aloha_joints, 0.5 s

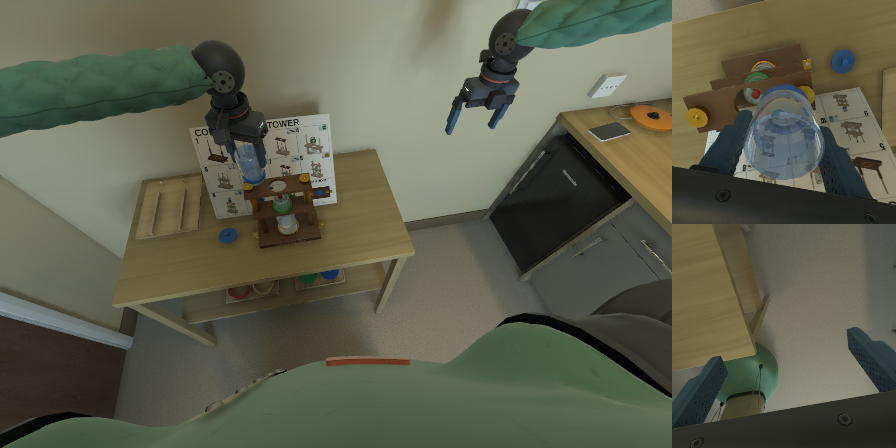R joints -40 122 18 114 104 -57 36, 662 -476 338, 0 0 -100, 0 -100 0, 110. L joints 86 41 -93 119 85 -87 -127, 653 90 337, 0 1 -100, 43 90 0, 58. Torso joints 802. Base. Camera 134 -17 808, 54 -11 -84, -19 -98 0
[1.505, 0.718, -1.618, 2.072, 1.477, -1.518, -2.225, 0.52, -0.696, 2.129, 0.310, 1.993, 1.810, -0.991, 0.632, 1.00, 0.802, 0.000, 0.000, 0.000]

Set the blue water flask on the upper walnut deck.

[1.488, 0.624, -1.638, 2.029, 1.449, -1.495, -2.255, 0.43, -0.690, 2.130, 0.310, 1.996, 1.811, -0.995, 0.635, 1.00, 0.800, 0.000, 0.000, 0.000]
